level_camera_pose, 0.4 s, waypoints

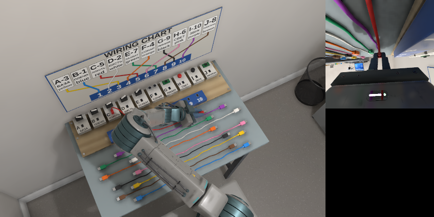R 179 1326 614, 75 58 31, -37 -1 93, 11. Base. Camera 1358, 1 90 43, 100 -1 0
R545831404575558531463499593011 B500500500

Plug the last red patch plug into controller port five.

R540815403559578523490479597000
